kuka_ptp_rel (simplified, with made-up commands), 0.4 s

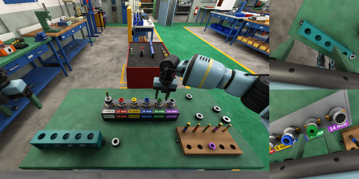R joints 92 29 -88 85 -95 88 -114, 507 -151 166, 2 0 -100, -17 -99 -1, 44. L joints 89 81 -70 114 -87 101 -127, 352 439 260, 1 1 -100, 35 -94 0, 90. Torso joints 518. Base. Head 0 42. Camera 94 0 599, 74 0 -67, 0 -100 0

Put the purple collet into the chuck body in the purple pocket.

R: PTP_REL {A1 0.00, A2 13.43, A3 0.79, A4 18.19, A5 0.76, A6 1.25, A7 4.69}
R: GRIP(49.8)
